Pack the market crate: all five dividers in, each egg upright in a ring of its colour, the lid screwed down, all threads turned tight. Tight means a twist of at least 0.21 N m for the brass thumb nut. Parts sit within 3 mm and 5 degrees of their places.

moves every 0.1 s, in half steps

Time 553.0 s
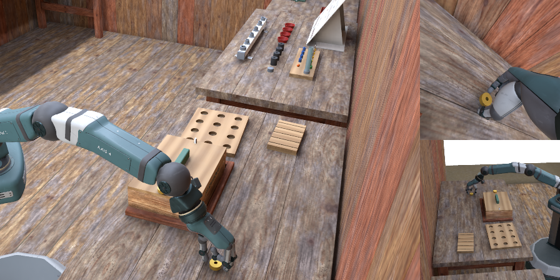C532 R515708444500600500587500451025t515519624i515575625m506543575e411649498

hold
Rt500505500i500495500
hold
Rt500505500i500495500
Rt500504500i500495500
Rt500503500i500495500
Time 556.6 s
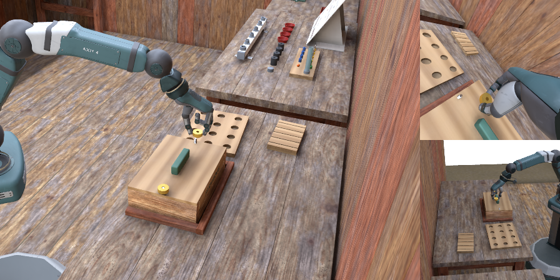C532 R500674539500600500600500500013t515527624i515565625m506544563e384611536

R493512565502490501500
R496520536502494501500
R500516514
hold
hold
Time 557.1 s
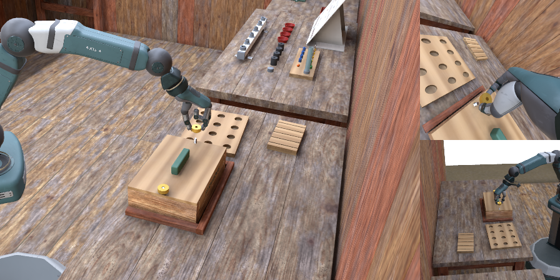C532 R500677548500600500600500505013t515527624i515565625m506544563e384611538

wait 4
R499502502
R499506502
R501508503
R501510503
R501510503
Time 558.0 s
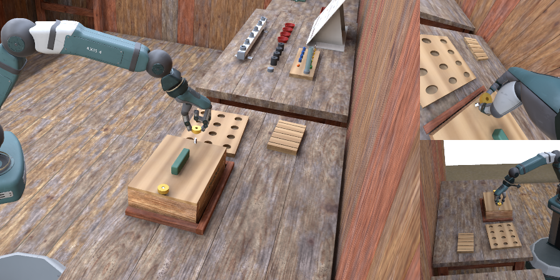C532 R500679549500600500600500505013t515527624i515565625m506544563e384611538

R501510503
R503510502
R503510502500498500500
R501508503
R499510502
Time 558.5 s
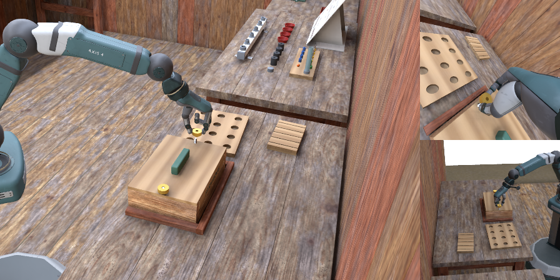C532 R500681549500600500600500506013t515527624i515565625m506544563e385612538

R500510500
R500510500
R500510500
R500510500
R500512500500500500500
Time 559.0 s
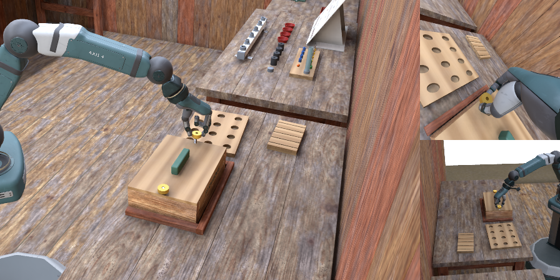C532 R500684550500600500600500506013t516527624i515565625m506544563e385612538

R500514500
R500514500
R498510499
hold
hold
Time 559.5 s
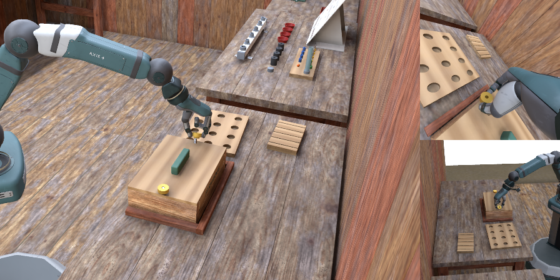C532 R500685550500600500600500506013t516527624i515565625m506544563e386612539

R499490497
R499472497
R499464497
R498466499
R500480500
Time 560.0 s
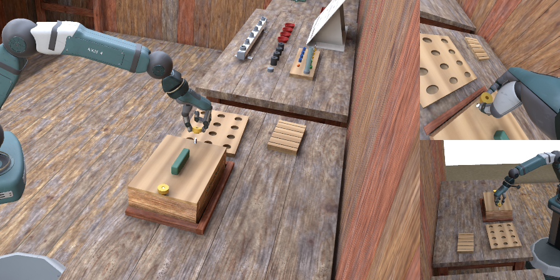C532 R500679549500600500600500506013t516527624i515565625m506544563e384612538

R500492500
hold
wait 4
R500502500
R500506500
R500510500
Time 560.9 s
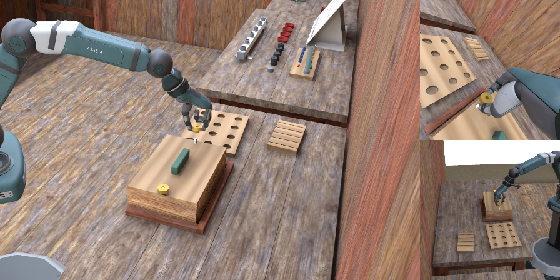C532 R500679549500600500600500506013t516527624i515565625m506544563e384612538

R500510500
R500510500
R498510499
R498510499
R500508500
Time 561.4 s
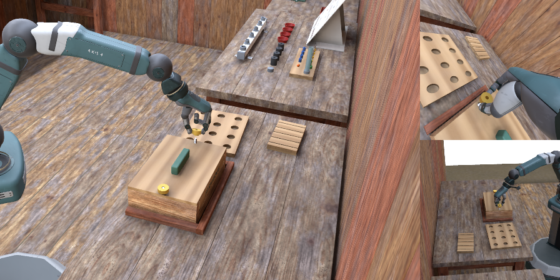C532 R500682549500600500600500506013t516527624i515565625m506544563e385612538

R500510500
R500510500
R500510500
R500510500
R500510500
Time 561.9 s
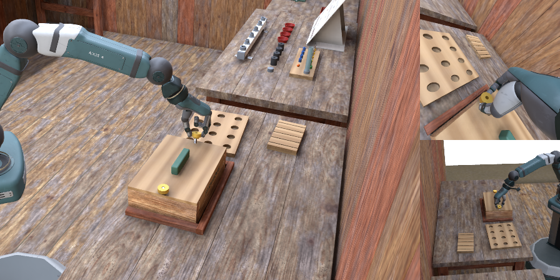C532 R500684549500600500600500506013t516527624i515565625m506544563e385612538

R500510500
R500510500
R500512500
R500512500
R501508498
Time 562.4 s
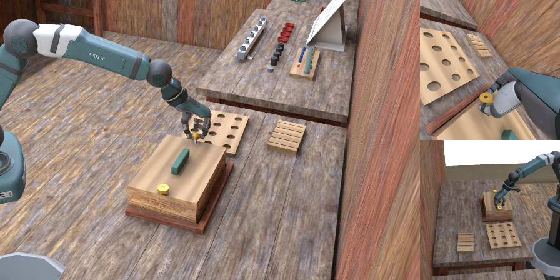C532 R500686549500600500600500506013t516527624i515565625m506544563e386612538

hold
hold
hold
R500504500
R500490500
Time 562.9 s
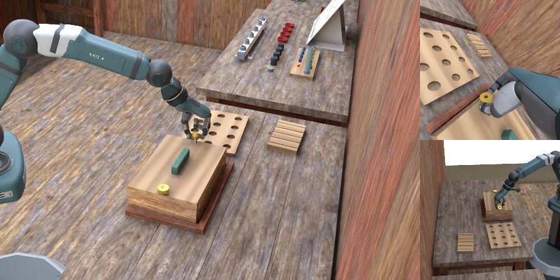C532 R500686549500600500600500506013t516527624i515565625m506544563e385612538

R501474498
R503464499
R500468500
R499480502
hold
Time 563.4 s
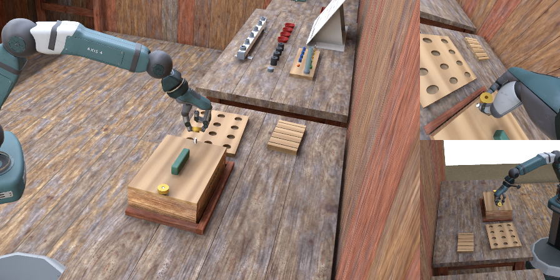C532 R500679549500600500600500506013t515527624i515565625m506544563e384612538

hold
hold
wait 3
R493500496504506498500
R487500491509514497500
R482498488513520494500
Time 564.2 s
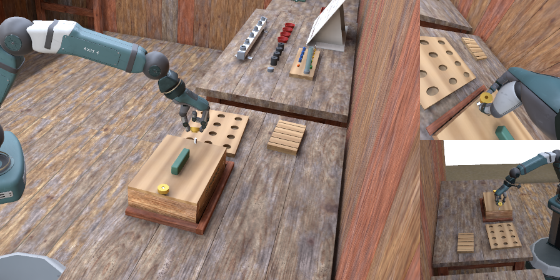C532 R498679548502600505600498499013t515527624i515565625m506544563e382611538

R479500488516522494500
R477500487517524492500
R476500486519524493500
R476500486519524493500
R476500486519524493500
